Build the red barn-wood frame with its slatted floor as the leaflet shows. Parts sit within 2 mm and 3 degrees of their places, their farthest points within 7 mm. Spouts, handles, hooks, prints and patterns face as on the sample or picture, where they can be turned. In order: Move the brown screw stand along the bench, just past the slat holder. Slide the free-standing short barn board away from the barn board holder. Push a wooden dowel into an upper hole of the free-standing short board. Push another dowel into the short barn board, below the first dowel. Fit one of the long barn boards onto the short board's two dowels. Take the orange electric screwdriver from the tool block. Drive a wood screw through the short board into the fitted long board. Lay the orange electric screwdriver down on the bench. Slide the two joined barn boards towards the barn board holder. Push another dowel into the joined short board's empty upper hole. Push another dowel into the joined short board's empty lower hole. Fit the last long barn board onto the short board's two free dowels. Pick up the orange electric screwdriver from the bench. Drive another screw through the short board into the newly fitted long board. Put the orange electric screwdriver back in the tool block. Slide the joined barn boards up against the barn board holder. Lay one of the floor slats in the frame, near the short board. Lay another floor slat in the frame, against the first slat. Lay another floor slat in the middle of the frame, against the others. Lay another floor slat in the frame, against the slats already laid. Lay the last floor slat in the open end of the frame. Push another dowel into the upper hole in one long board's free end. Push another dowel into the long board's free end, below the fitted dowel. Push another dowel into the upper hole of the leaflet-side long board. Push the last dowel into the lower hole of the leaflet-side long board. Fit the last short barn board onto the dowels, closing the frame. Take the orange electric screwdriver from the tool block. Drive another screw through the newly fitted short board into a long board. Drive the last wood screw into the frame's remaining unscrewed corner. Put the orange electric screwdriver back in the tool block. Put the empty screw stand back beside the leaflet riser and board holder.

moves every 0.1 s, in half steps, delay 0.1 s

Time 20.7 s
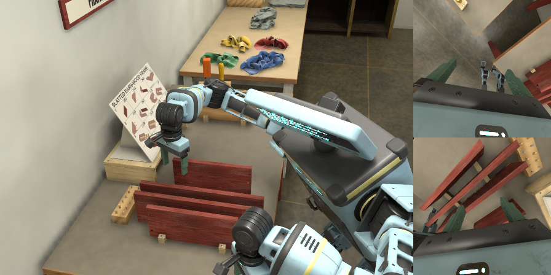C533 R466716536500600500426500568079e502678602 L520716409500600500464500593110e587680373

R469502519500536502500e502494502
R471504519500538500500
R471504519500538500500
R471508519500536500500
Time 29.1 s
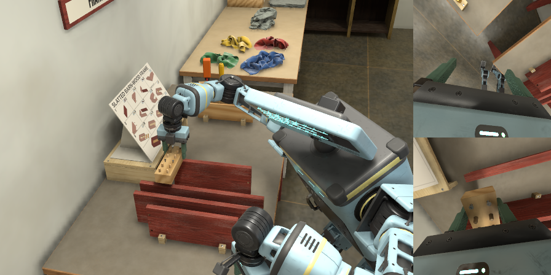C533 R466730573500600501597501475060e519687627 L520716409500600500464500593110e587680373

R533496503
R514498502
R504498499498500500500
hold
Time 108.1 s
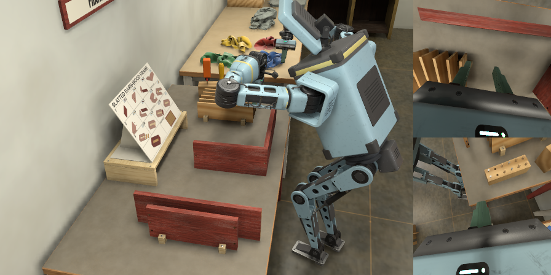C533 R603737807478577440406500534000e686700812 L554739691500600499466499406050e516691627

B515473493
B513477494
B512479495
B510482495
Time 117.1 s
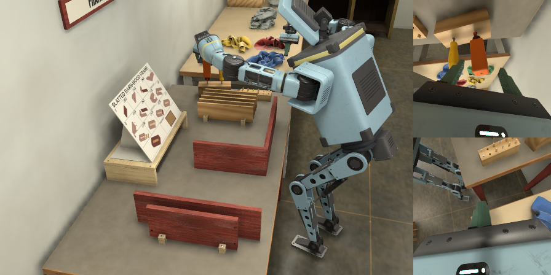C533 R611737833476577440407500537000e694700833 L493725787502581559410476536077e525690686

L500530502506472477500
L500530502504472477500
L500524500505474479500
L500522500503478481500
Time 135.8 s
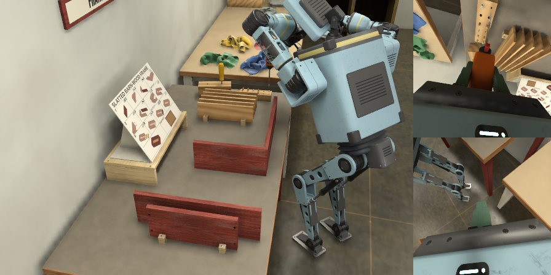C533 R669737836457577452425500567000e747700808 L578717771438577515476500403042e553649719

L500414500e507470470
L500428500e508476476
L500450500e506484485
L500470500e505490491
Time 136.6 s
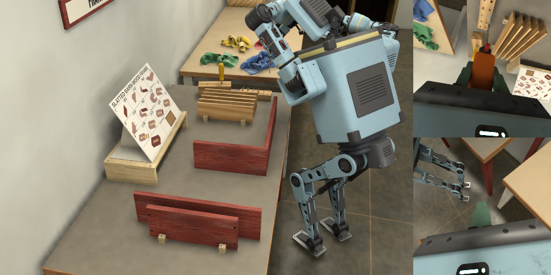C533 R669737836457577452425500567000e747700808 L578694771437577515477500403042e555642711

B499502503
B496506510
B492512521
B488518532
B484524542
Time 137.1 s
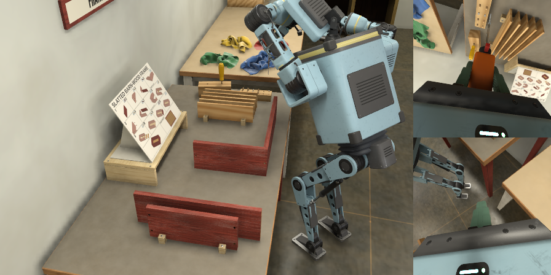C533 R663737834459576451423500564000e742700808 L574694766437577513480499402042e553642705

B480528549
B478530553
B477532557
B476533559
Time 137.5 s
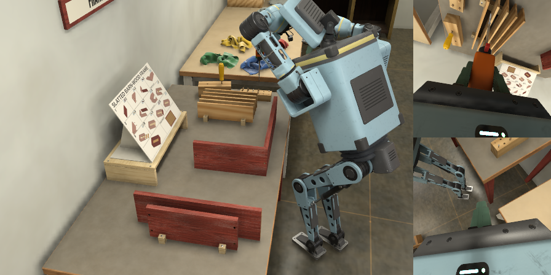C533 R637737819466577445415500553000e718700805 L558694739436577504494500400042e546642676

B477532557
B478531554
B480527549
B483523542
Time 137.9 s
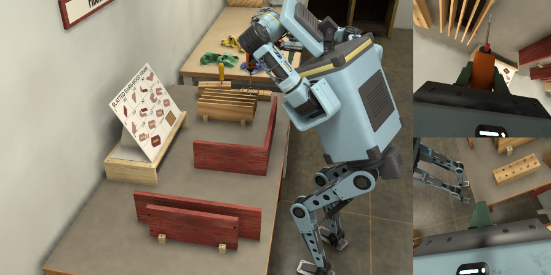C533 R608737797477577440407500537000e691700797 L545694703436577493511500401042e544642640

B487518533
B492513522
B496506511
B499503505
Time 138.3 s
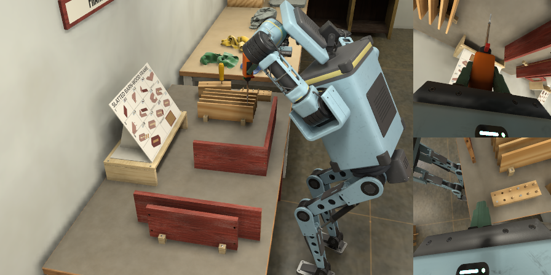C533 R593737781483577438404500527000e675700790 L540694681437577486522500402042e546642618

B500506509
B499511517
B498518527
B497523534
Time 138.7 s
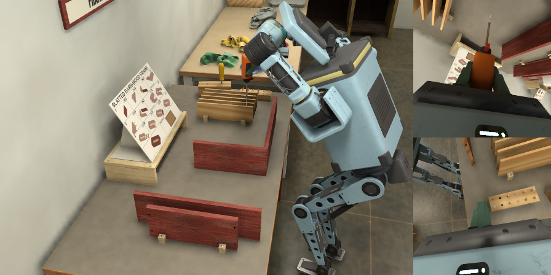C533 R588737777485576437403500524000e670700788 L538694677438576483525499403042e546642613

B496528541
B495531546
B495533550
B495534552
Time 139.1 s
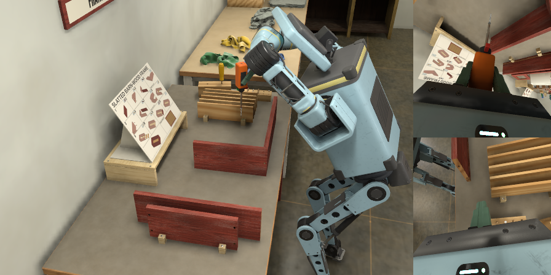C533 R567737757492577436401500512000e648700779 L530694651440577476536500407042e546642589

B495535553
B495534552
B495533549
B496530545
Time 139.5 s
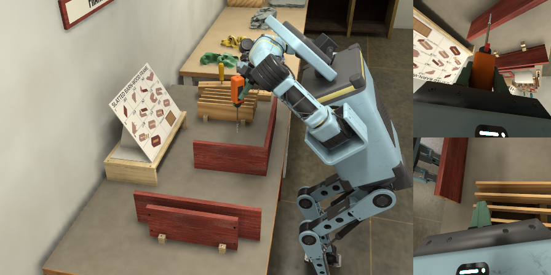C533 R544737728503577436400500496000e620700762 L525694617445577467551500414042e550642558

B496526540
B497522534
B498517526
B499512518
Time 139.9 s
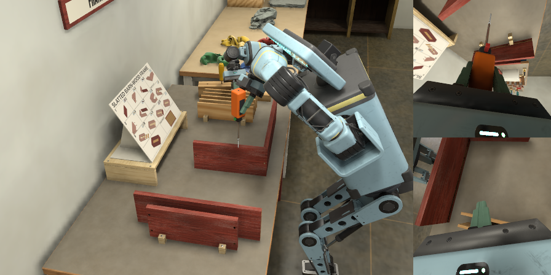C533 R531737705510577437401500484000e601700746 L524694593449577461560500420042e557642535

B499506509
hold
hold
hold
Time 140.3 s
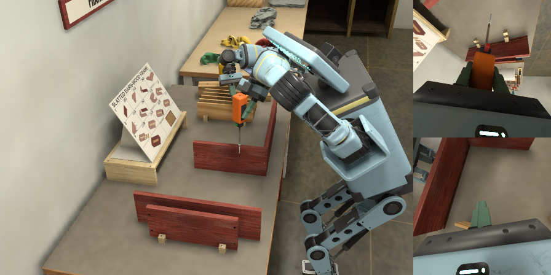C533 R527737695513577437402500480000e596700741 L525694583451577459564500423042e559642529

hold
hold
hold
hold
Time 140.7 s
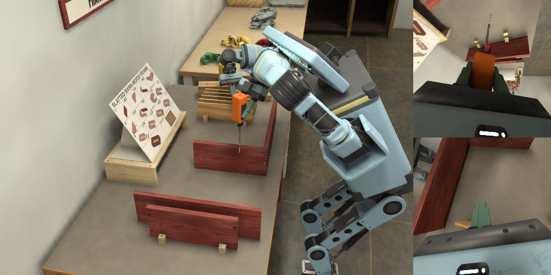C533 R527737696513577437402500480000e596700742 L525694583451577459564500423042e559642529

L502498498504500499500
L503500491508498499500
L507500481516498497500e491518459
L508500474522496496500e486532437
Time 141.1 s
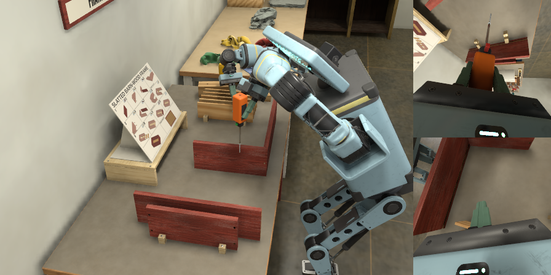C533 R527737696513577437402500480000e596700741 L525694583451578461564502424042e559642527

L509504466527494494500
L511506466533494491500
L513510468535492490500e497550417
R502500498500500500540 L511518470533492491500e494558424
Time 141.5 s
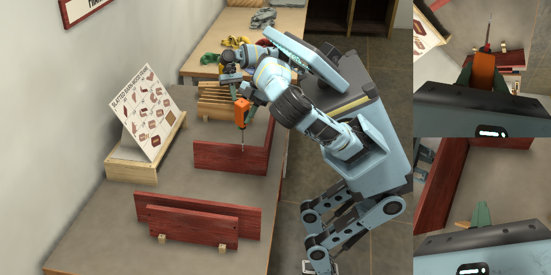C533 R527737696513577437402500480000e596700741 L527696576457587476567514427042e558649512

R502500489502502500540 L508528476533492489500
R508500476502504500540 L507532483532492487500
R517500455504506499529 L510536484532492487500
R524502435506508499500 L510538484532492487500
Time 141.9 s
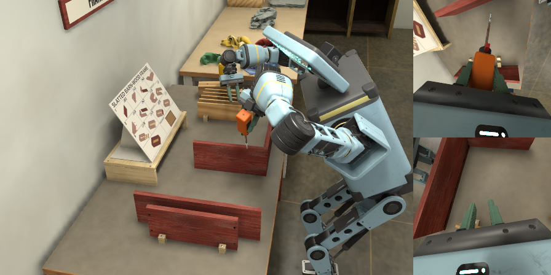C533 R527737694512577438402500481028e597700742 L529700571464593495573524436042e558661496

R529502416508510501500 L508540485532492485500
R533500403508512501500 L508540485532492483500
R534500399508514501500e493486497 L508538485530492483500
R534502399508514499500 L510536484530492483500
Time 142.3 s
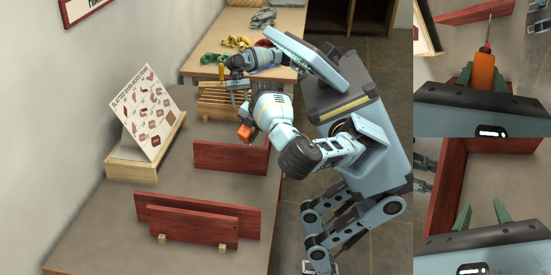C533 R534738676508581442401502489049e598700742 L531711568477595519581530449042e562673483

R534502399508514499500 L508538485529492481500
R534502399508514499500 L507540483529492479500
R535500401508514501500 L507536483527492479500
R535500401508514501500e442476467 L510534484527492479500
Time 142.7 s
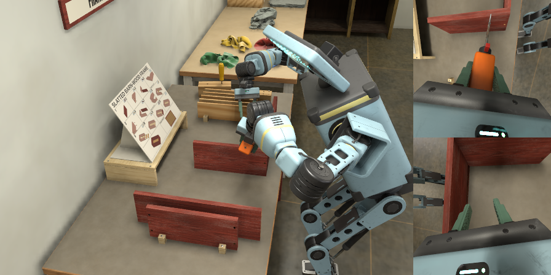C533 R541738653502585447400502500049e592697739 L533720564489591539588527461042e569685473

R535500401508516499500 L510536484527494477500
R535502401508516499500 L509536482526494475500
R535502401506514501500 L507536481526494475500
R535500403506514501500e422468421 L507536481524494476500
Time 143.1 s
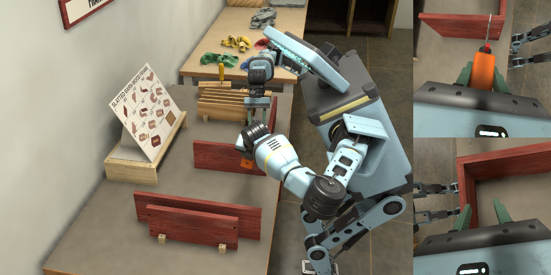C533 R548739631496588453401502511049e577692730 L535728561502582557594518470042e577694466

R532500412506514501500e429464414 L509534482524494476500
R526502425504512501500e444466420 L509530482523496478500
R518500446502508500500e462482439 L506522487515498481500
R511500470502506500500e477492461 L505514491510500488500
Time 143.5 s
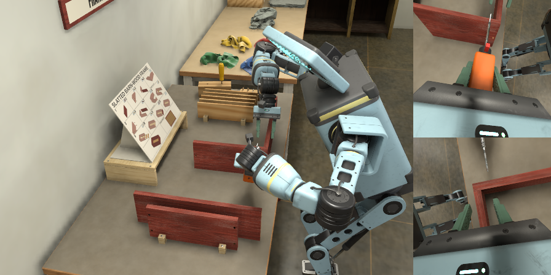C533 R555739612491590458402500521049e562685712 L537735557514569571597505476042e584700462

R504500489e492494487 L502506498505500495500
R502500498
hold
hold
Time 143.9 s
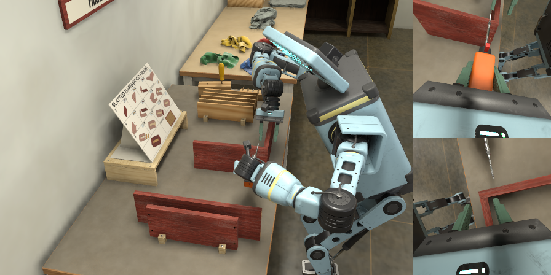C533 R556739607490591459403500524049e559683707 L537737556517564575597500477042e585701462

hold
hold
hold
L500498502
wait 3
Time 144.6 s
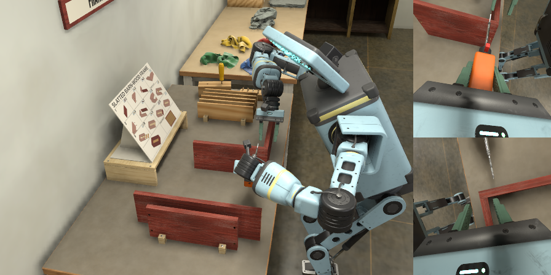C533 R556739607490591459403500524049e559684707 L537737556517564575597501477042e585701462

R496512499 L502504500
R493526497 L502510500
R494546499 L502522502500500498500
R496562499 L502532502
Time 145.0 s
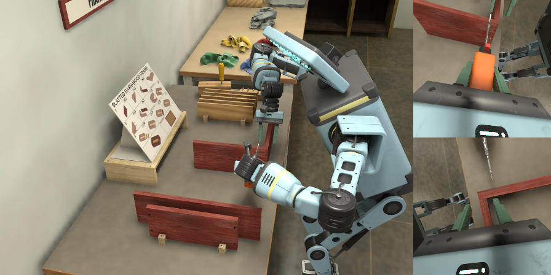C533 R556742607490591459403500524049e558685707 L538739556517564575597501477042e585701462

R498566500 L502540502e498502500
R500558500500498500500 L502544502
R502542500 L502540502
R500522500500500500460 L504536501
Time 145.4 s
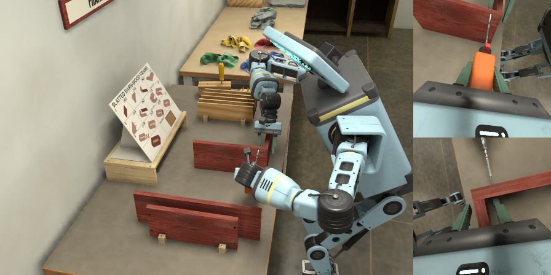C533 R555755607490591459403500523049e556694706 L538747557518564574597500477042e584702462

R500508500500500500460 L502524500
R500502500500500500460 L502514500
R500500500500500500470 L500506500
hold
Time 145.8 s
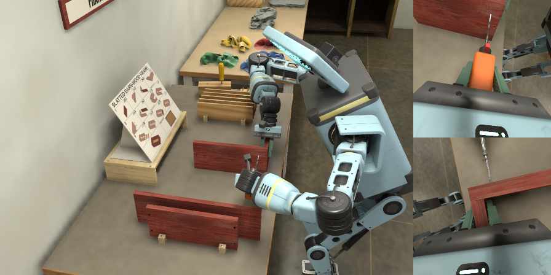C533 R555758607490591459403500523019e556696706 L539753557518564575597500477042e584704463

hold
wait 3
L504500499
L506504499
L508512499
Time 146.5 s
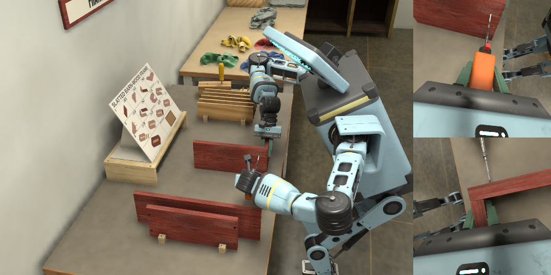C533 R555758607490591459403500523019e556696706 L539754557518564574597500477042e584704462

L512518498
L516522497
L520526497
L520524497
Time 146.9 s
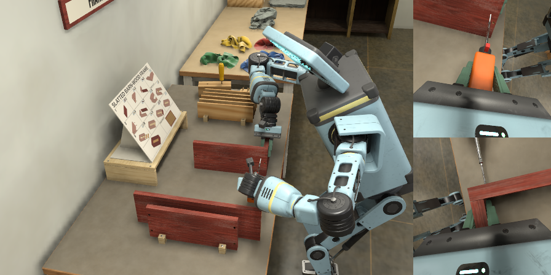C533 R555758607490591459403500523019e556696706 L541757557518564575597500477042e585705462

L514518498
L510514498
L506508499
hold
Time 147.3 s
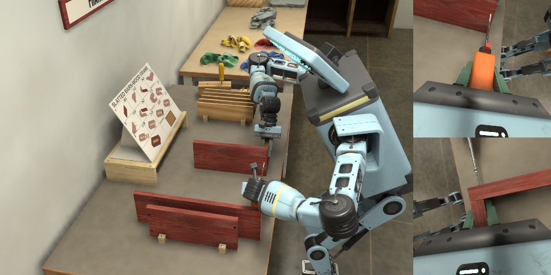C533 R555758607490591459403500523019e556696706 L545762556518564575597500477042e587706461

L502500502
L501502504
L501504506
L501504508
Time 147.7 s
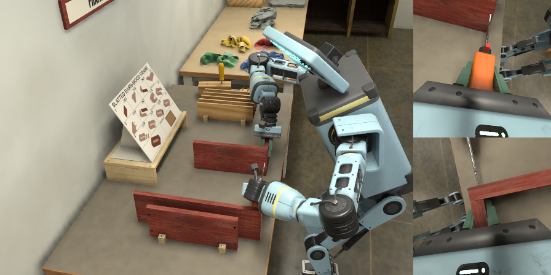C533 R555758607490591459403500523019e556696706 L545763557518564575597500477042e587706461

L503504508
L503502506
hold
L500498502
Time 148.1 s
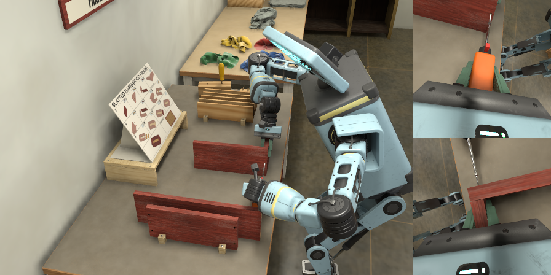C533 R555758607490591459403500523019e556696706 L546764558518564575597500477042e586707462

L501498504
L501498506
L501498504
hold
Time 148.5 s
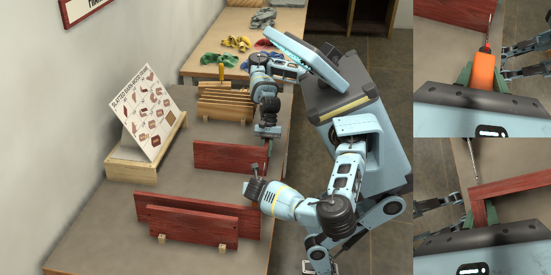C533 R555758607490591459403500523019e556696706 L546764559518564575597500477042e585707462

hold
L500498502
L501498504
L502498510
L504498513
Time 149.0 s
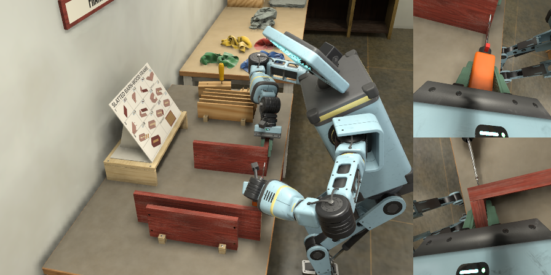C533 R555758607490591459403500523019e556696706 L546764560518564575597500477042e585707462

L505498515
R500500498 L505498515
R499500496 L503498516
R499500492 L505496517
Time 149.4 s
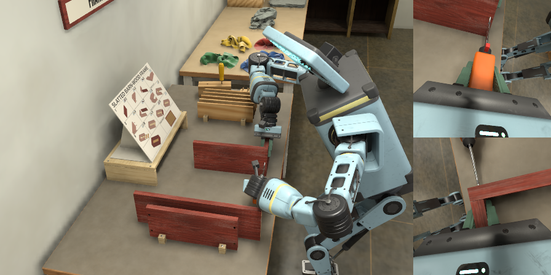C533 R555758607490591459403500523019e556696706 L547764563518564574597500477042e583707463

R498500490 L506498523
R498500486 L508498527
R497500484e491494481 L511498529
Re491494481 L511498529
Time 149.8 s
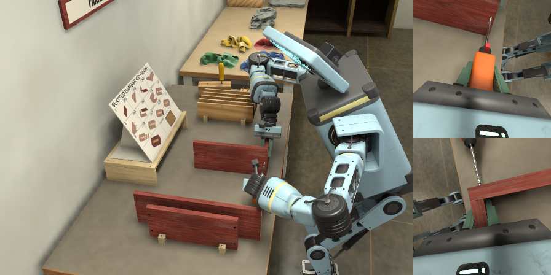C533 R555758607490591459403500523019e556696706 L546764563517566573597500478042e583707463

L511500531
hold
hold
L509500529
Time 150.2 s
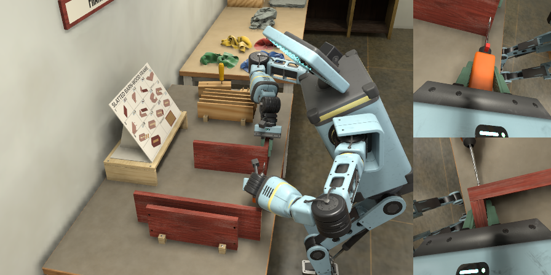C533 R555758607490591459403500523019e556696706 L547764563518566573597500477042e582707463

L509500529
L509500529
L509502529
L509502529
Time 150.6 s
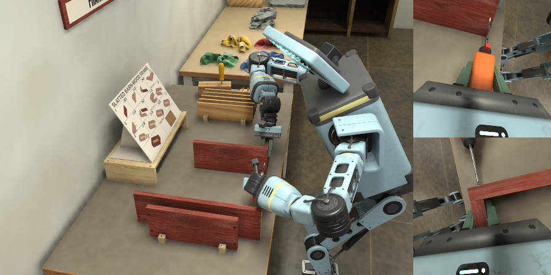C533 R555758607490591459403500523019e556696706 L547763564518565573597499477042e582707464

L509502529
L509500529
L509500529
hold
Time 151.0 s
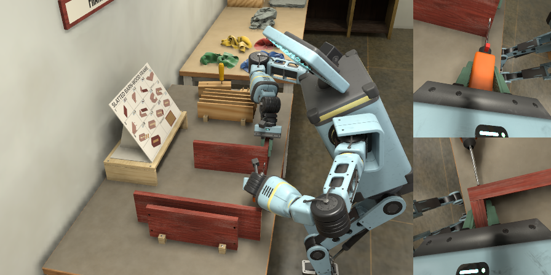C533 R555758607490591459403500523019e556696706 L547763564518565574597499477042e582707464

L509502529
L509502529
L509502529
hold
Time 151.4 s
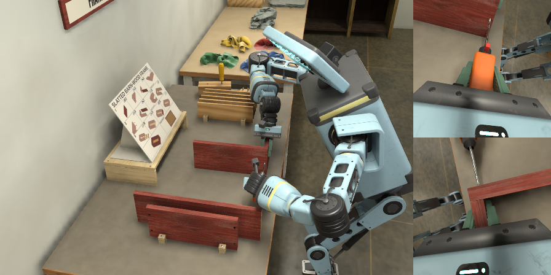C533 R555758607490591459403500523019e556696706 L547763565518565574597499477042e581707464

L509502529
L509500529
L509500529
L507502529
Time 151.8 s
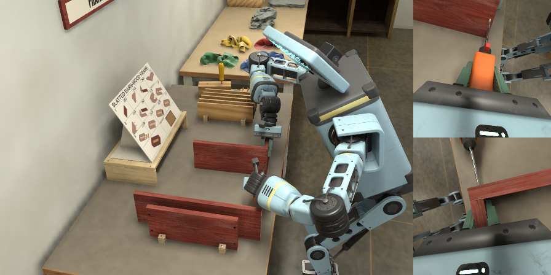C533 R555758607490591459403500523019e556696706 L547763565518565574597499477042e581707464

L507502529e481496509
L509502529e483498509
L509500529
L509500529
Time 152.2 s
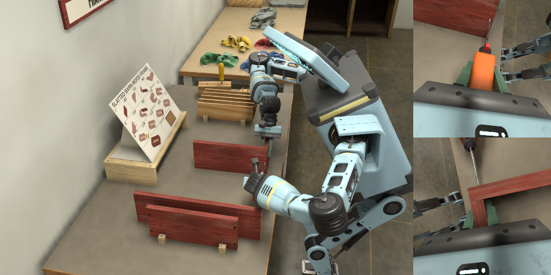C533 R555758607490591459403500523019e556696706 L547763565519565573597499476042e580706464

hold
L507502529
L507502531
hold
